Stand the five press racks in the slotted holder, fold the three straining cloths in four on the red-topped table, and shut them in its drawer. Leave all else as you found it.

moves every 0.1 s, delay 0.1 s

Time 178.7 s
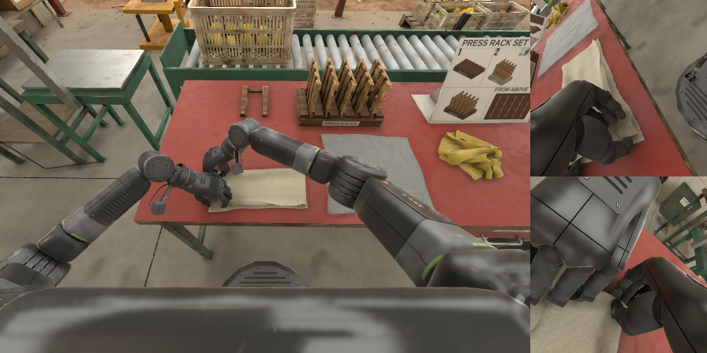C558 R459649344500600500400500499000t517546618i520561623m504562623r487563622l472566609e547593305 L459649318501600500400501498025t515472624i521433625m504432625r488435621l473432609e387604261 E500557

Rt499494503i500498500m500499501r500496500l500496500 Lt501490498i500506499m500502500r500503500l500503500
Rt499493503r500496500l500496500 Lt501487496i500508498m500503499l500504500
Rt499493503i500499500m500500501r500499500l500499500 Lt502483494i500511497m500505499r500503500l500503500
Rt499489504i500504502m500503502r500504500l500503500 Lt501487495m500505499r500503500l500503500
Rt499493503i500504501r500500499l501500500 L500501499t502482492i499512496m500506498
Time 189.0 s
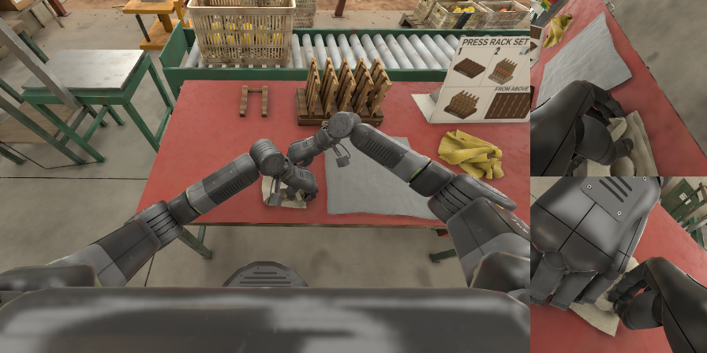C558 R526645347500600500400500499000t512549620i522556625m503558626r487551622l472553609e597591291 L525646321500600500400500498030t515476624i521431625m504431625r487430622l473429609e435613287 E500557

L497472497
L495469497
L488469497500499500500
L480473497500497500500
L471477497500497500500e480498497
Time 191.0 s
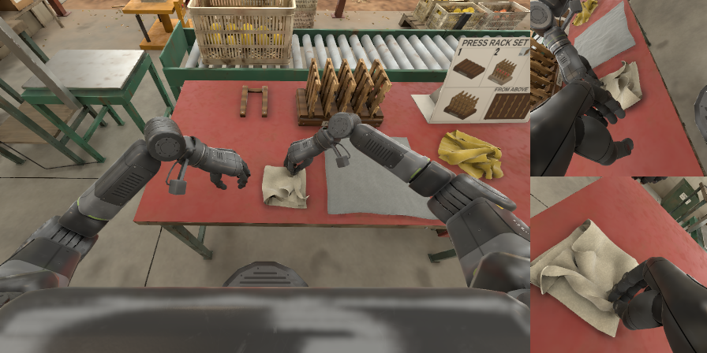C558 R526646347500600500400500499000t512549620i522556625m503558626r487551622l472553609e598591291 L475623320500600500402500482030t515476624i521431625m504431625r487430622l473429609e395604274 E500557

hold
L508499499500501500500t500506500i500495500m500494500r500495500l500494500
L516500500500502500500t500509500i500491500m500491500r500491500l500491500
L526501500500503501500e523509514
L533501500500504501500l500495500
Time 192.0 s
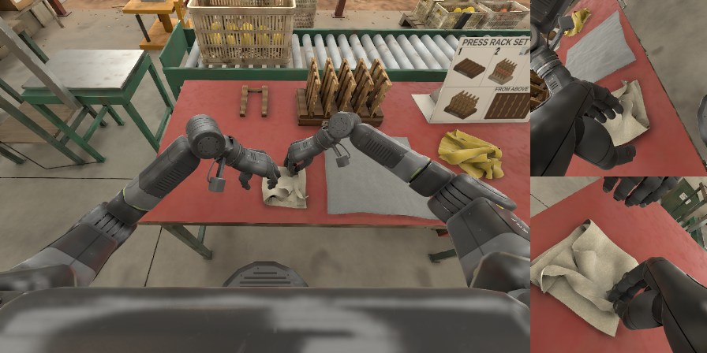C558 R526645347500600500400500499000t512549620i522556625m503558626r487551622l472553609e598591291 L496625321499600500401499490048t515484624i521422625m504422625r487421622l473419609e412608284 E500557

L534506499501504499500
L535507501501503500500
L537508502500502500500
L538510503
L537513504501501499500
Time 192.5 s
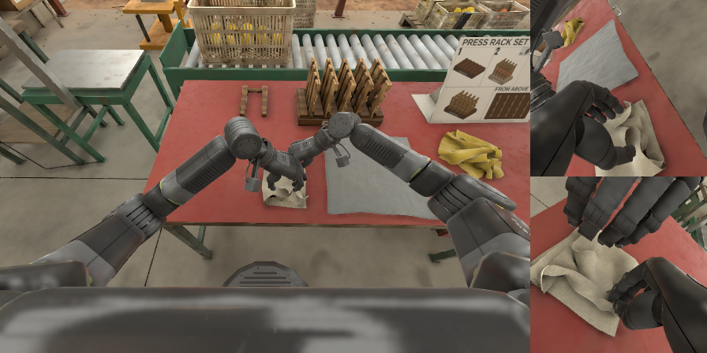C558 R526646347500600500400500499000t512549620i522556625m503558626r487551622l472553609e597591291 L514629321499600499400499496048t515484624i521422625m504422625r487421622l473419609e427609290 E500557

L531516503501502499500
L524519502
L514523502
L507527501
L502526500
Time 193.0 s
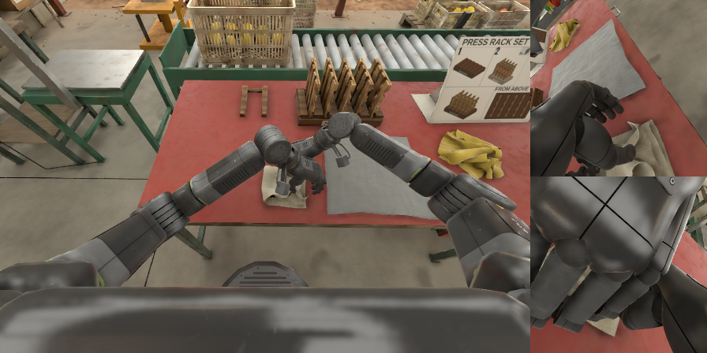C558 R526646347500600500400500499000t512549620i522556625m503558626r487551622l472553609e597591290 L529638323499600500400499498048t515484624i521422625m504422625r487421622l473419609e439610291 E500557

L500521499
L499512499
hold
L499499500
hold
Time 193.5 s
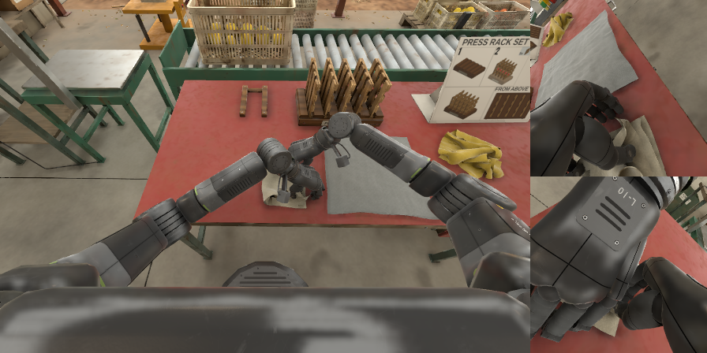C558 R526646347500600500400500499000t512549620i522556625m503558626r487551622l472553609e597591291 L530648324500600500400500498048t515484624i521422625m504422625r487421622l473419609e440612288 E500557

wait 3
Lt500494500i500505500m500505500r500505500l500506500
hold
Lt500494500i500505500m500505500r500505500
Lt500495500i500505500m500505500r500505500l500505500
Lt500496500i500505500m500505500r500505500l500505500
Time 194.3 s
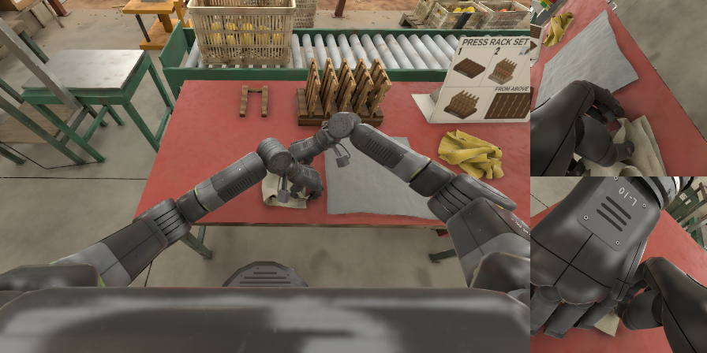C558 R526646347500600500400500499000t512549620i522556625m503558626r487551622l472553609e597591290 L530647324500600500400500498037t515478624i521427625m504427625r487426622l473425609e440612288 E500557

Lt500496500i500505500m500505500r500505500l500505500
Lt500496500i500505500m500505500r500505500l500505500
Lt500495500i500505500m500505500r500505500l500505500
Lt500495500i500505500m500505500r500505500l500505500
Lt500495500i500505500m500505500r500505500l500504500
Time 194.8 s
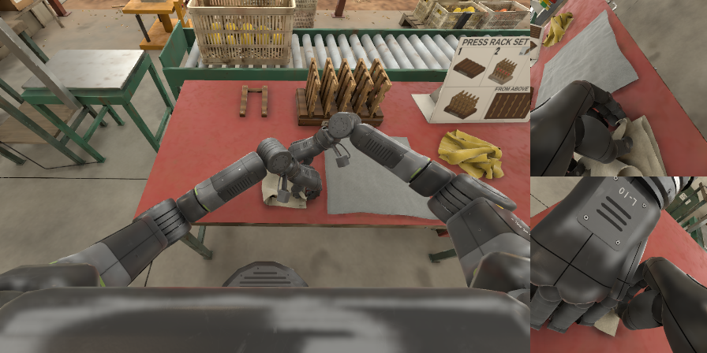C558 R526646347500600500400500499000t512549620i522556625m503558626r487551622l472553609e597591290 L530647324500600500400500498022t515472625i521435625m504435626r487434622l473433609e440612288 E500557

Lt500495500i500505500m500505500r500505500l500504500
Lt500495500i500505500m500506500r500505500l500504500
Lt500495500i500505500m500506500r500505500l500504500
Lt500495500i500505500m500506500r500505500l500504500
Lt500495500i500506500m500506500r500505500l500504500
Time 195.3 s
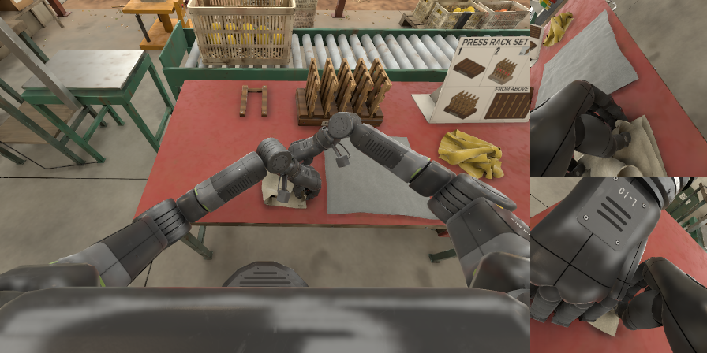C558 R526646347500600500400500499000t512549620i522556625m503558626r487551622l472553609e597591290 L530647324500600500400500498008t515465625i521442626m504443626r487442622l473439609e440612288 E500557

Lt500494500i500506500m500506500r500505500l499504500
Lt500494499i500506499m500506499r500505500l500504500
Lt500492499i500507498m500506499r500506500l500505500
Lm500503499r500506500l500505500
Lt502479493i499511496m501506497l500506500
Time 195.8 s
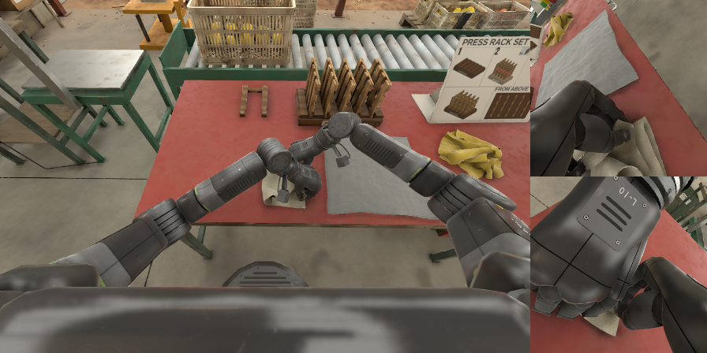C558 R526646347500600500400500499000t512549620i522556625m503558626r487551622l472553609e597591291 L530647324500600500400500498000t515462626i521447626m503449627r487450622l473446609e440612288 E500557

Lt504463481i498520491m501511493l500505500
Lt507453470i497527486m502516491
hold
Li498528486m503514492
Lt506455471
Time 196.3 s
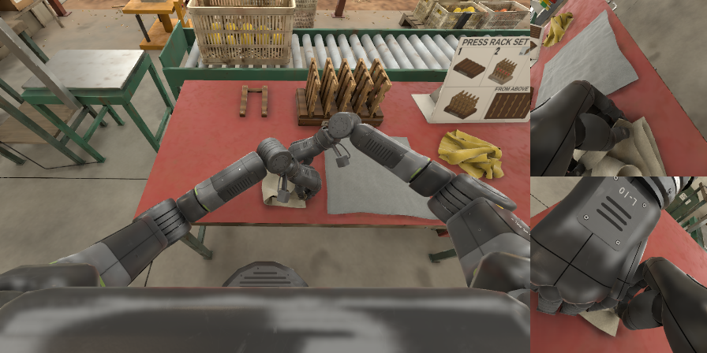C558 R526646347500600500400500499000t512549620i522556625m503558626r487551622l472553609e597591291 L530647324500600500400500498000t516459625i521446626m503451625r487453622l473451609e440612288 E500557

Li497529485
hold
Lm501514492
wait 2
R497497499 L497496499
R495494499 L495493498
R492491499 L492489498500501500500
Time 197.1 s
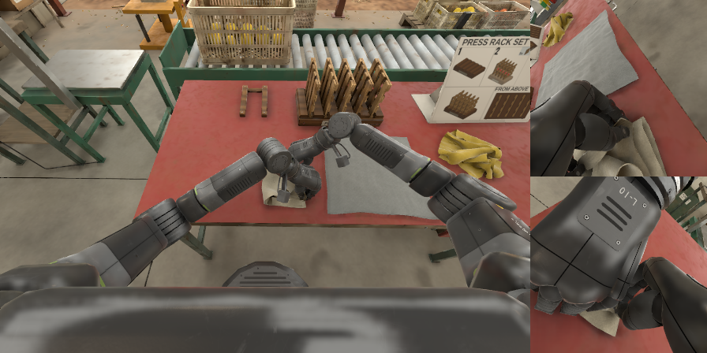C558 R525645347500600500400500499000t512549620i522556625m503558626r487551622l472553609e597591291 L529647324500600500400500498000t516458625i522445627m504451626r487453622l473451609e439612288 E500557

R491488499 L490486497
R490487499e499494505 L489484497
R490487500e499494505 L488485497
R490487500e498495505 L488486497
R489487499 L488486497
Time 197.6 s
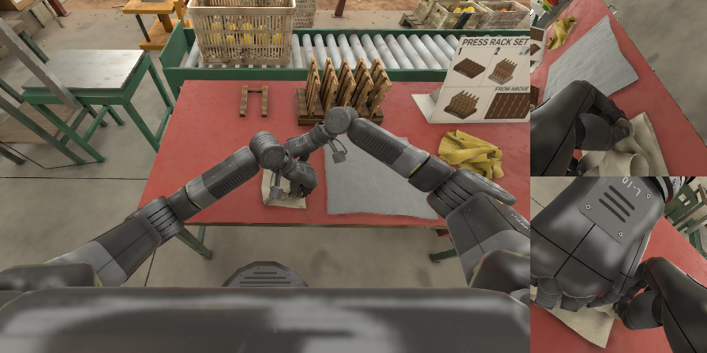C558 R521640346500600500400500499000t512549620i522556625m503558626r487551622l472553609e596589293 L525641323500600500400500499000t516458625i522445627m504451626r487453622l473451609e435611289 E500557

R489487499 L487485497
R489487499 L487485497
R490487500 L487486497
R490487500 L487486498
R490488500 L486487498
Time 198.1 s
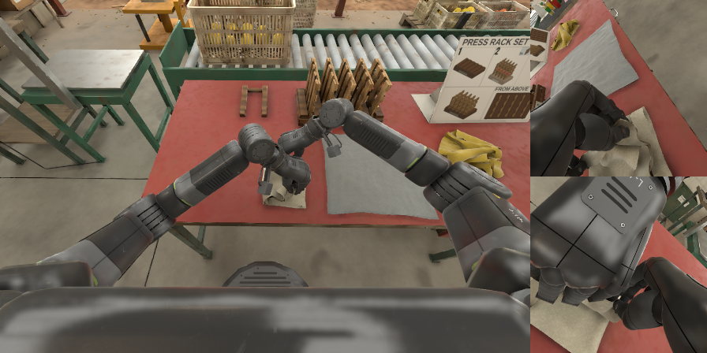C558 R516634346500600500400500498000t512549620i522556625m503558626r487551622l472553609e595587295 L519634322500600500400500499000t516458625i522445627m504451626r487453622l473451609e430610290 E500557

R491488500 L487487497
R492489500 L489490497
R494491500501500501500 L492492498
L495496498
hold
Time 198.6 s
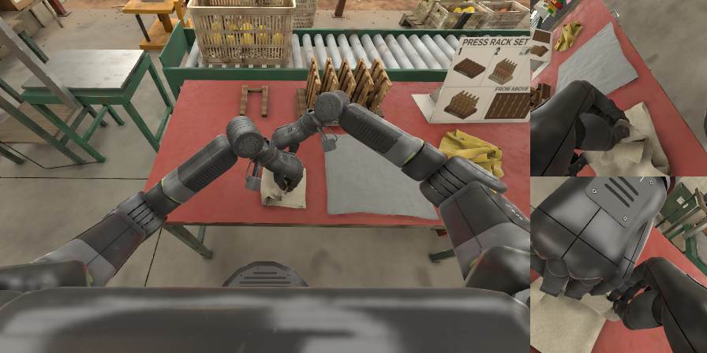C558 R512629346500600500400500498000t512549620i522556625m503558626r487551622l472553609e593586298 L513629322500600500400500499000t516458625i522445627m504451626r487453622l473451609e426608290 E500557

L500499498
hold
hold
R497494500 L496495498
R493489500 L492489498
R488482500 L487483498
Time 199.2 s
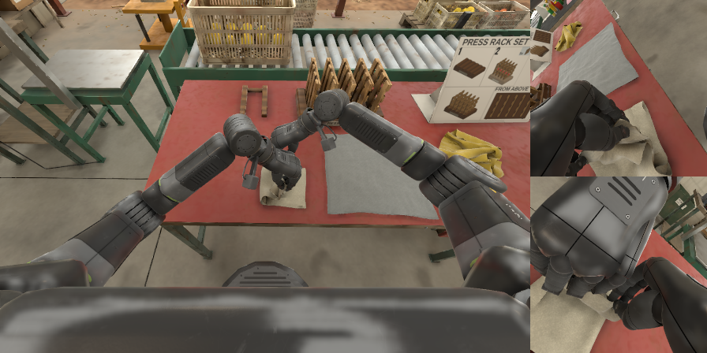C558 R511627346499600500400499498000t512549620i522556625m503558626r487551622l472553609e592586298 L511627322500600500400500499000t516458625i522445627m504451626r487452622l473451609e425608290 E500557

R484480499500501499500 L484480498
R482479499 L482480498e490496500
R481482499 L481482498
R481485500 L480486498
R480489500 L480489499
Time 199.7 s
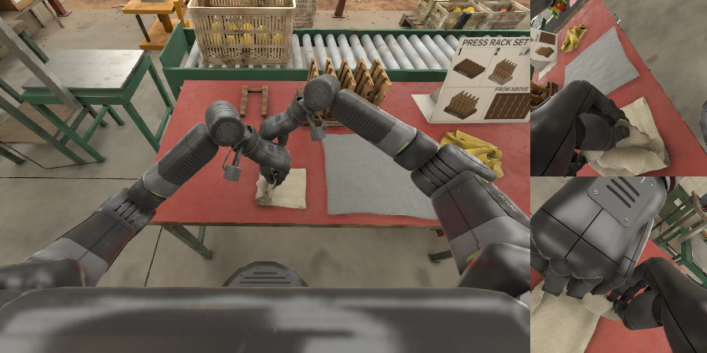C558 R503619346500600500400500499000t512549620i522556625m503558626r487551622l472553609e588583302 L503618322500600500400500499000t516458625i522445627m504451626r487453622l473451609e420606291 E500557

R480493500 L479493499
R480496499 L479497499
R479500499 L478501498
R477503499 L477503498
R477506500 L477505498
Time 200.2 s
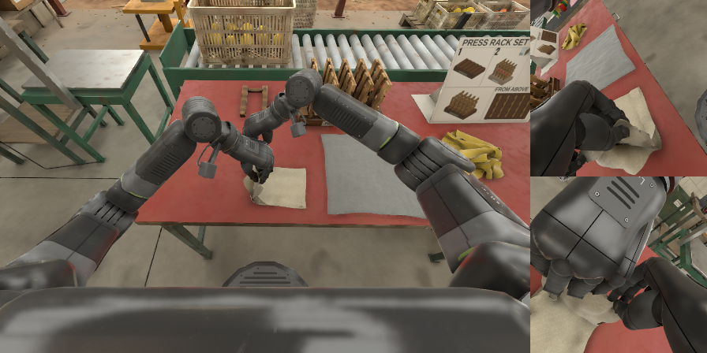C558 R492617346500600500400500499000t512549620i522556625m503558626r487551622l472553609e580582306 L492617322500600500400500499000t516458625i522445627m504451626r487453622l473451609e412604289 E500557

R476507499 L477507498
R477508499 L477508498
R478509499e482500505 L477509498
R479510499 L479509498
R480510500 L480510498
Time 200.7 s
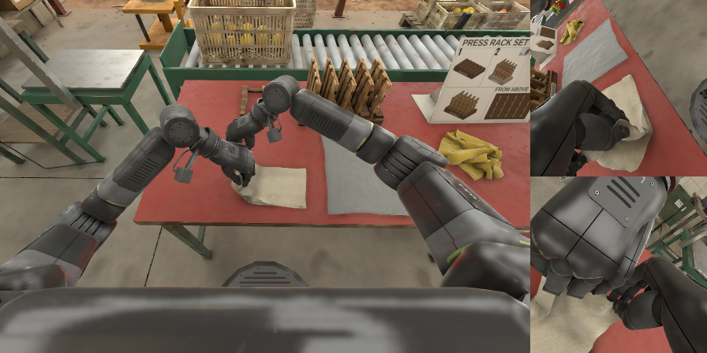C558 R481621345500600500400500499000t512549620i522556625m503558626r487551622l472553609e571583308 L481621321500600500400500499000t516458625i522445627m504451626r487453622l473451609e402604282 E500557

R481511500 L481512499
R482513500 L481514499
R483515499 L482515498
R484516499 L483516498
R484516500 L483516499
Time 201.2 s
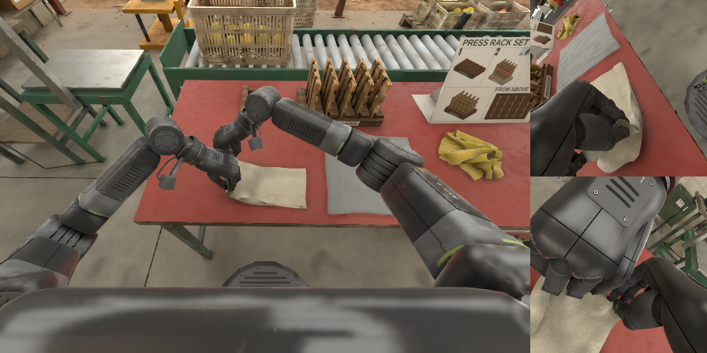C558 R471628345500600500400500499000t512549620i522556625m503558626r487551622l472553609e562585309 L471628321500600500400500499000t516458625i522445627m504451626r487453622l473451609e395603275 E500557

R484516500 L483516499
R484516499 L483516498
R484516499 L484516498
R484516500 L484517498
R484516500 L484517499501499500500
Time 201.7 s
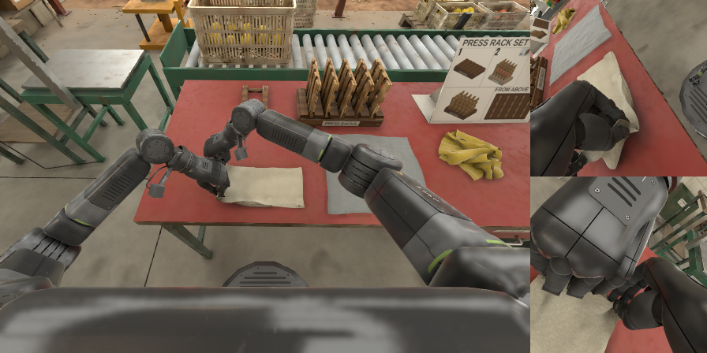C558 R462637345500600500400500499000t512549620i522556625m503558626r487551622l472553609e553588308 L462636321500600500400500499000t516458625i522445627m504451626r487453622l473451609e390603268 E500557

R484516499e481498500 L484517498
R485516499e483494501 L485516498
R489512500e486494502 L487513499
R493509500e489496501 L491510499
R497504500e493499501 L496505499
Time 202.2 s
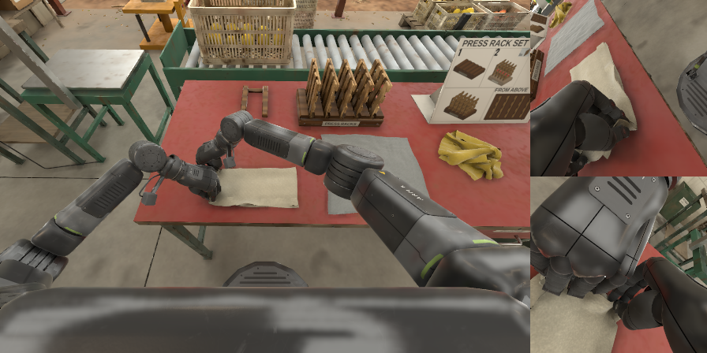C558 R454645345500600500400500499000t512549620i522556625m503558626r487551622l472553609e544588308 L455644321500600500400501498000t516458625i522445627m504451626r487452622l473451609e387602262 E500557

hold
hold
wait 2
Rt508527483i497480490m501487494r500501500l500501500 Lt505460476i497526487m501510493r500499500l499498500
Rt505509495i498492496m501496497r500508500l499507501 Lt502480490i498511495m501499497r500492500l498493501
Rt503486503i498507500m501506499r500511500l499511500 Lt499507499i499493499m500484501r500482500l499483501
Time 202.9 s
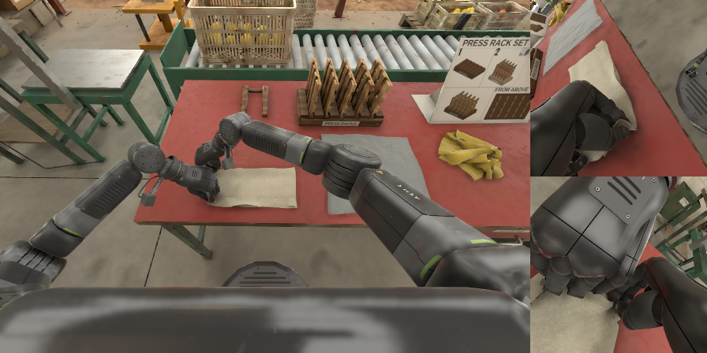C558 R453646345500600500400500499000t513549621i523556625m503558626r487551622l472553609e543587308 L454645321500600500400500498000t516458625i522445627m503451626r487452622l473451609e386602261 E500557

Rt502477504i497513501m501510500r500515500l500513500 Lt499517500i500484500m501482502l500480500
Rt503474504i498513500m500510499r500511500 Lt500520501i500486499m502483500r501490499l501486499
Rt501484502i499508500m500506500l501508500 Lt500515501i500491499m501492499r501493499l501493499
Rt500495500i499502500 Lt500505500i500499499m501498499
hold
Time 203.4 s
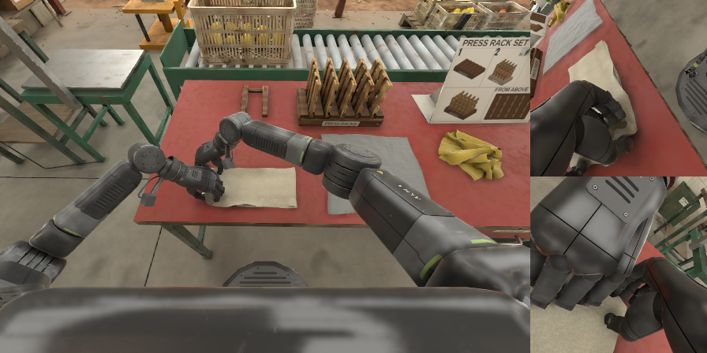C558 R454646345500600500400500499029t515525624i521569625m504569625r487568622l472568610e543587308 L454645321500600500400500498029t515475624i521431625m504431625r488435621l472430609e386602261 E500557

Lt500499500
Rt500501500m500499500 Lt500499500
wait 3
L501499499
R502499499 L502499499
L503499499
hold
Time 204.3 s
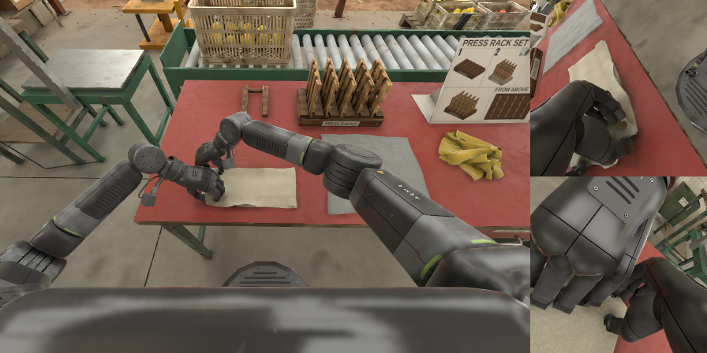C558 R454646345500600500400500499028t515525624i521569625m504568625r487568622l473571610e543587308 L454645321500600500400500498029t515475624i521431625m504432625r488431621l472430609e386602261 E500557

hold
hold
R501491500t500494500i500506500m500507500r500507500l500506500e501492505 L501492500t500506500i500494500m500494500r500494500l500493500
R502484500t500488500i500512500m500512500r500512500l500511500e504484509 L501485500t500511500i500489500m500488500r500488500l500488500
R504479500t500484500i500516500m500517500r500516500l500516500e507481511 L503480500t500516500i500484500m500484500r500485501l500484500
R506480500500499500500t500482500i500517500m500517500r500517500l500516498e508485508 L506481500499501500500t500518500i500483500m500482500r500483500l500484499
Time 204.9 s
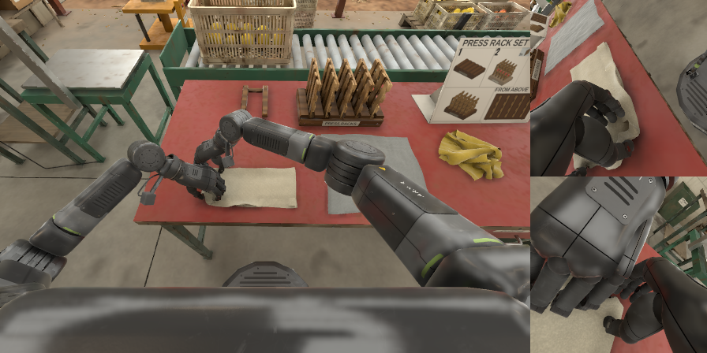C558 R454643346500600500400500499039t515520624i521574625m504574625r487575622l472577610e544584309 L454643321500600500400500498039t515480624i521426625m504426625r488426621l472423609e386602262 E500557

R511486500t500484500i500515500m500515500r500515500l500513497 L511488499t500516500i500485500m500485500r500485500l500487498
R517494501 L517494499
R524498501 L524499499l500497499
R529499501 L529499500l500498499
R532499501 L531499500
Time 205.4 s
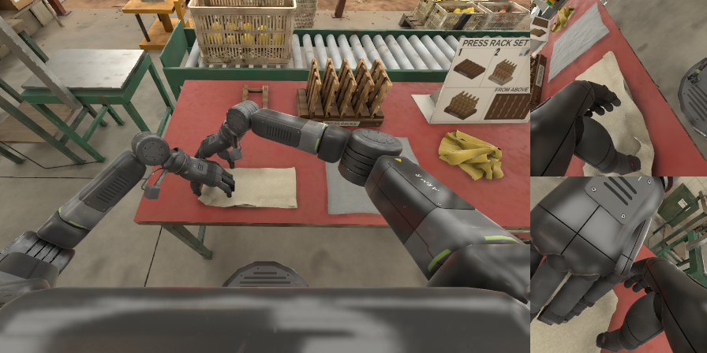C558 R461638346500600500400500498079t515499624i521594626m504594625r487594622l472595607e552581312 L461638321500600499400500499079t515500624i521406625m504406625r488406622l472406608e389603266 E500557

R532499501 L531499499
R528501501 L528501499
R525504500 L524504499
R522511499 L520510500
R520516499e514505495 L519516499
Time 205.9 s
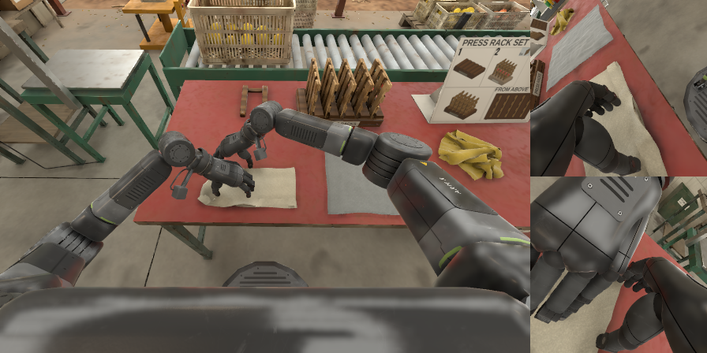C558 R475638347500600500400500498080t515499624i521594626m504594625r487594622l472595607e565582310 L475639321500600499400500499080t515501624i521406625m504406625r488405622l473407608e397607272 E500557

R516516499 L515516499
R512512500 L510513499
R507507500 L505507499
hold
L501499499
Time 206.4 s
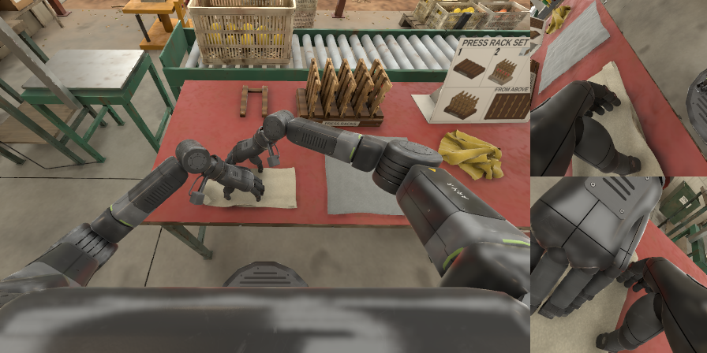C558 R482646347500600500400500498080t515499624i521594626m504594625r487594622l472595607e569585308 L481646322500600499400500499080t515501624i521406625m504406625r488405622l473407608e402610272 E500557

hold
hold
R501500499 L500500499
R501501499 L500502499
R501503499 L500503499
R500503499 L501503499
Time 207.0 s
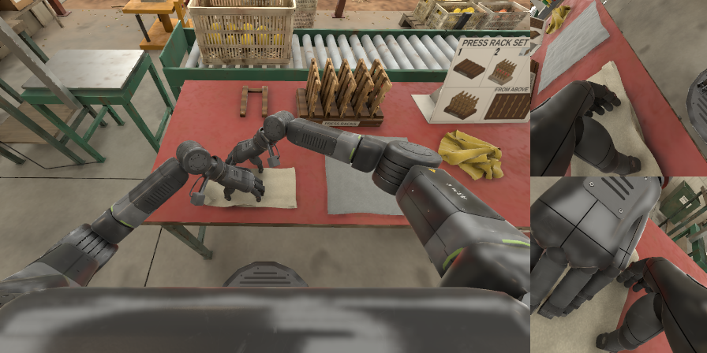C558 R482646347500600500400500498080t515499624i521594626m504594625r487594622l472595607e570585308 L481647322500600499400500499080t515501624i521406625m504406625r488405622l473407608e402611272 E500557

R500503499 L501503500
R500503499 L500503500
R501503499 L500503499
R501503499 L501503499
R501503500 L501503499
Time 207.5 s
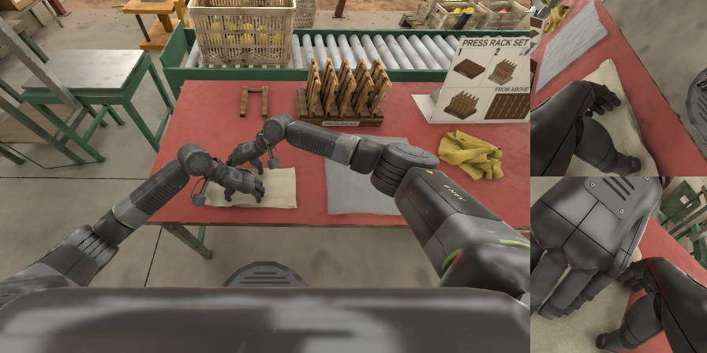C558 R482648347500600500400500498080t515499624i521594626m504594625r487594622l472595607e569586307 L481649322500600499400500499080t515501624i521406625m504406625r488405622l473407608e403611272 E500557

R500503500 L501504499
R500503499
R501504499 L500503499i500499500
hold
Lm500499500
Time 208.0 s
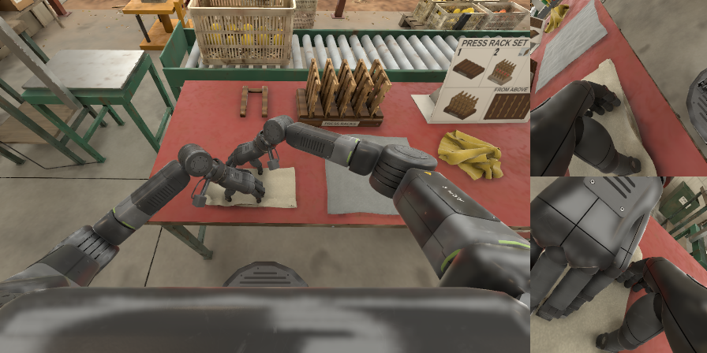C558 R482649348499600501400499498080t515499624i521594626m504593625r487594622l472595607e568587307 L481649322501600500400501499080t515502624i521406625m504406625r488405622l473407608e403611272 E500557

Rt500501500m499502501 Lt501498500
R502504499
Li500498500
Lt501498501
R501504499t500503501m500499501r500496500l500497501 Lt501495501i500501500m500501500r500505500l500502501
Rt500510501i500496500m500497500r500494500l500495502 Lt501488501i500505500m500503500r500506500l500503501
Rt500517501i500493501m500495501 Lt501480500i500509501m500505500
Rt501524500i500489501m500494500 Lt501474499i500513501m500507500
Rt502534496i500484500m500490500r500498500l500498501 Lt502469496i500517500m500509499r500503500l499502501
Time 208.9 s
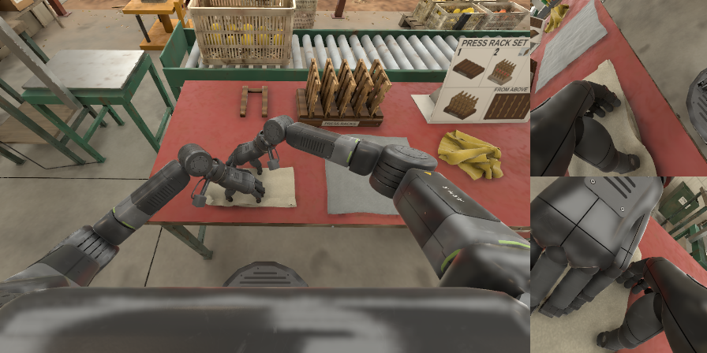C558 R482649348500600501400500498073t515503625i521591626m504592625r487589622l472591609e568587308 L481649322500600500400500499071t515495625i521409625m504408625r488411622l473410609e403611272 E500557

R502504499i500485499m500491499r500496500l500497500 Lt502480497i500514499m500509499r500507500l500506501
Rt501520495i500485498m500488499r500492500l500492500 Lt501493499i500509499m500505500r500506500
Rt500505498i500488498m500488499r500487500l500488500 L499503500t500510502i500500499m500500501r500502500l500502500
Rt499497501i500492499m500490500r500485500l500486500 Lt499521502i500493500m500496500r500497500l499496499
Rt499494502i500497500r500488499l500488500 Lt499523501i500492500m500495500r500496500
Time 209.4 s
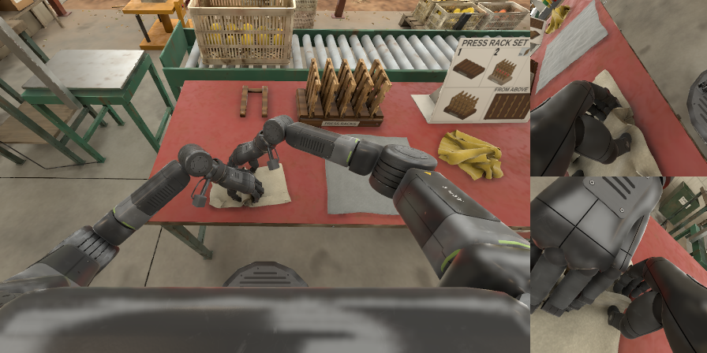C558 R482649347499600500400499498022t516537620i521573625m504576624r487581622l472582609e568587307 L482649322501600500400501499035t516470623i521422625m504418625r488417622l473415610e403611272 E500557

R502504499t499493503m500497501r500492499 Lt499522500i500491500l500497500
Rr500495500l500496500 Lt500517500i500493500
Rt500496502l500497500 Lt500512500
Rt500496501i500500501m500498501r500497500l500497500 Lt501508500
Rt500494501i500501501m500500501r501500500l500499500 Lt501496501i500503501m500501501r500504500l500505500
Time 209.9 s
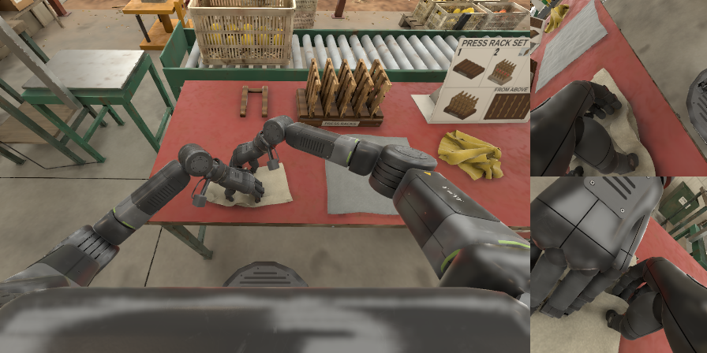C558 R481649347499600501400499498023t516531623i521570624m504570625r487567622l472569609e568587307 L482649322501600500400501499069t514497624i521412625m504413625r488413622l473411609e403611272 E500557

Rt499488501i500507501m500506501r500508500l500507501 L500503499t501479500i500510500m500504500r500505500l500506500
Rt499482501i500513500m500513500r500513500l500513500 Lt502464496i500518499m500509499
Rt499482500i500514500m500515500r500513500l500517500 Lt504454490i500524497m500512498
Rt500483500i500513500m500513500r500512500l501512499 Lt503467491i500520497m500513498r500506500l500505500
Rt500487500i501509500m500509500 Lt501488497i500513498m500512499r500512500l500511500
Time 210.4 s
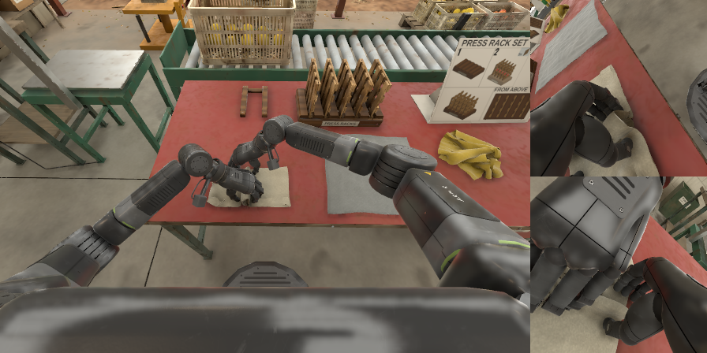C558 R482649348500600501400500498046t515518624i521579625m504579625r488577622l472580610e568587308 L482649322501600500400501499028t516467621i521427624m504421624r488418622l473417609e403611272 E500557

R502504499t501490500i501507500 Lt499505503i500505500m500508500r500515500l500514500
Rm500504501l500501500 L499503499500500501500t499510504i500503500m500504501r500512500l500512500
Rt500496500 Lt499510504i500502501m500502501r500508500l500508500
Rt499501501i500501501r500498500l500499500 Lt500508503i500500501r500505500l500505500
Rt499511500i499495500m500499500r500496500l500496500 Lt500506502
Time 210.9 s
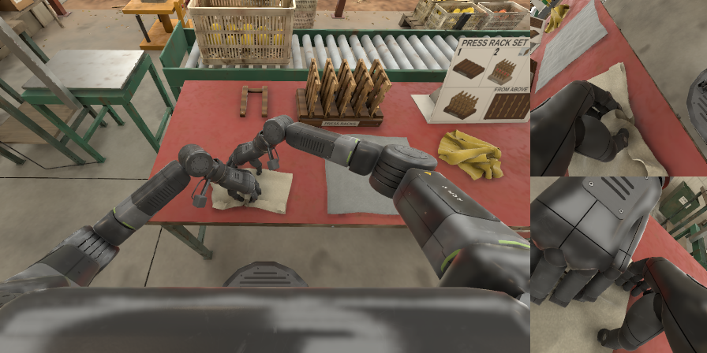C558 R482649347500600501400500498067t516505624i521587625m504587625r488585622l473587609e568587307 L482649322501600500400501499014t516463621i521436624m504433624r488435622l473433609e403611272 E500557

Rt500520499i499490500m500496500 Lt500505502r500503500l500502500
Rt501529497i499485499m500493500 Li500499501l500502500
Rt501527496i500485499m500491500r500497500l500497500 Lt500504501m500500501
Rt501516497i500488499m500491500r500494500l500494500 Lt500505501i500497501m500499501r499499500l500499500
Rt500504499i500492499m500492500r500490500l500490500 Lt500511501i500491501m500493501r499490501l499491501
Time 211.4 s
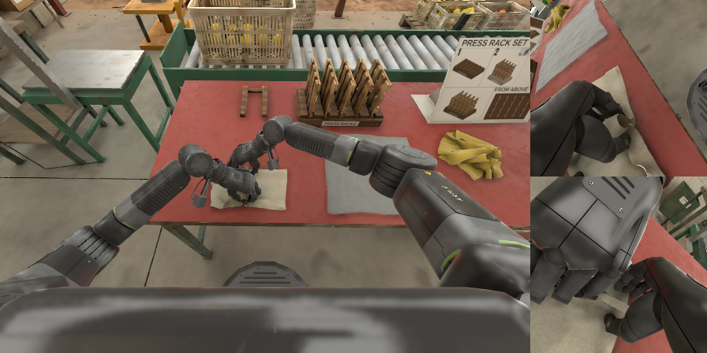C558 R482649347500600501400500498033t516530622i520575625m504581625r488581622l473582609e568587307 L482649322501600500400501499018t515468623i521437624m504434625r488439622l473437609e403611272 E500557

Rt499497501i500495500m500494500r500490500l500490500 L499504500t500517501i500484501m500487500r500482500l500487501
Rt499494502i500498500r500492500l500493500 Lt500518501i500483501m500486500r501485500l500487500
R503504500t499494502l500496500 L500503499t500516501i500484501m500489500r500488499l500487499
Rm500499501r500497500l500497500 Lt500513500i501487500m500495500l500491499
Rt499496501i500500501 Lt500509500i501490500m500499500
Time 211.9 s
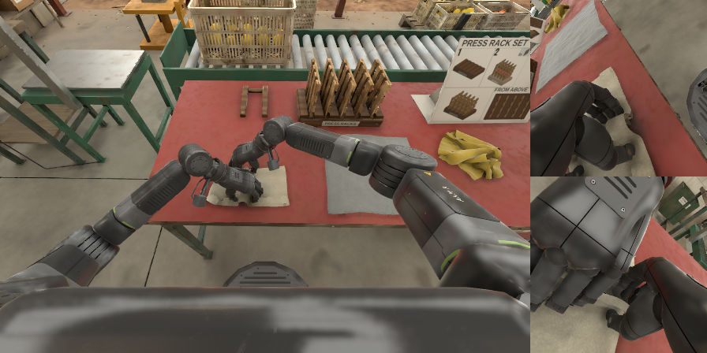C558 R482649348499600501400499498024t516531623i520568624m504572624r488568622l473570609e568587307 L482649322501600500400501499049t515485624i521422625m504419625r488421622l472421610e403611272 E500557

Rt499496501r500498500 Lt501506500
R503505499t500495501i500501501m500501501r500501500l500501500 Lt501495500i500501500r500504500l500504500
Rt500492501i500505500m500504500r500506500l500506500 Lt501483499i500508500m500503500
R503505499t500488501i500510500m500507500r500512500l500511500 Lt502469495i500515499m500507499
Rt500487501i500511500m500508500r500512500l500511500 Lt504460489i499522497m500510498
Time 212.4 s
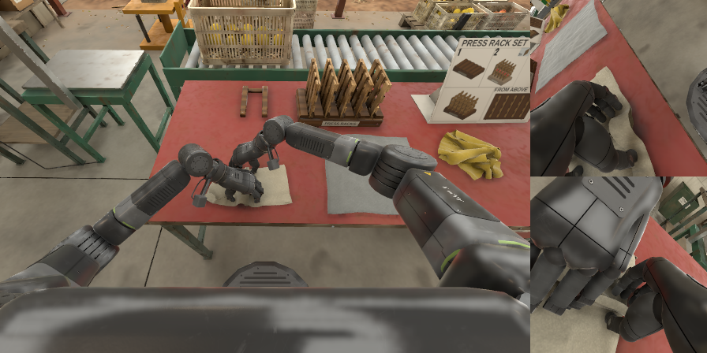C558 R482649348499600501400499498028t515527623i521569625m504572625r488568622l472570609e568587307 L482649322500600500400500499056t515488624i521416625m504418625r487421622l473419609e403611272 E500557

R502504499t500487501i501510501m500507501l500508500 Lt503472492m500510498r500504500l500504500
Rt500488501i501507501m500505501 L499503500t501492498i500510499m500507499r500508500l500508500
R502504499t500490501 Lt499507505i500502501m500505501r500510500l500510500
Rt500493500i500504500 L499503500t499510505i500501501m500502501r500508500l500508500
Lt499509504r500506500l500506500
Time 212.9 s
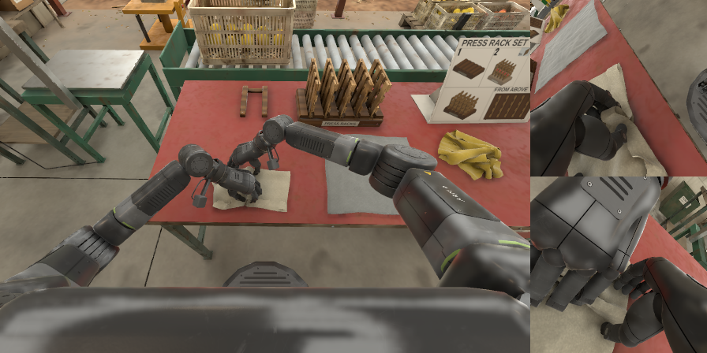C558 R482649348500600501400500498052t515513625i521580626m504580625r488580622l472582609e568587308 L482649322501600500400501499009t517457619i521434624m504431624r487429622l473427609e403611272 E500557

Rt500499500i500501500r500498500l500499500 Lt499506502m500501500r500504500l500504500
Rt500509500i500496500m500499500r500495500l500495500 Lt499505502i500499501
Rt500517498i500492499m500496499 Lt499505501i500498501
Rt501525496i500488498m500494499 Lt500505501r500501500
Rt501519497i500490499m500494500r500497500l500497500 Lm500500501l500501500
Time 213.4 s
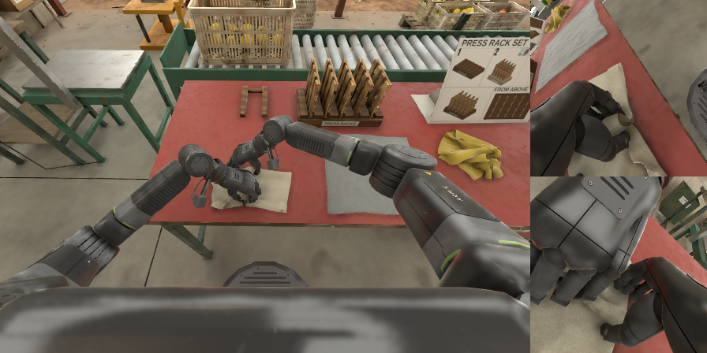C558 R482649348500600501400500498048t515516624i521578625m504579625r488576622l472578609e568587308 L482649322501600500400501499017t515465623i520434624m504433624r487436622l473434609e403611272 E500557

Rt501510498i500493499m500495500r500495500l500495500 Lt500505501i500497501m500499501r500499500l500499500
Rt500500501i500496501m500496501r500494500l500494500 Lt500509502i500494501m500496501r500494500l500494500
Rt499496502m500497501r500494500l500494500 L499503500t500514501i500491501m500492500r500489500l500489500
Rt499495502i500499501r500495500l500495500 Lt500514501i500490501m500491500r500488500l500488500
R503505500i500499500m500498500r500496500l500496500 Lt500514501i501491501
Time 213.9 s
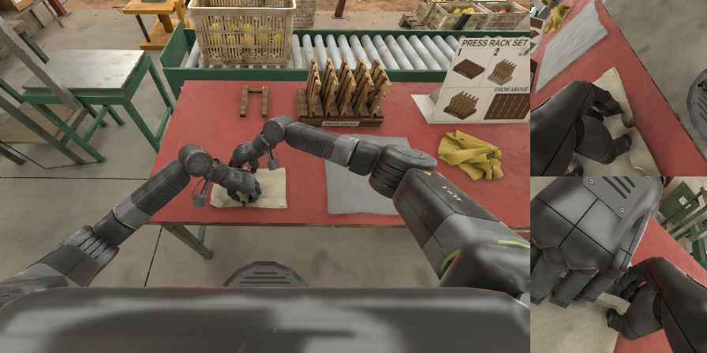C558 R482649348499600501400499498023t516532622i521568625m504571625r488569622l472571609e568587307 L482649322501600500400501499027t515472624i520431625m504429625r487431622l473428610e403611272 E500557

Rm500498500r500496500l500496500 Lt500511501i501492501
R503505499t500497500 Li501493501
R503504499t499496501 Lt500506500i500494500
Ri500500501r500501500l500501500 Lt500497500i500499500r500505500l500504500
Rt500494501i500503501m500502501r500505500l500505500 L500503499t501487499i500506500m500502500r500506500l500506500
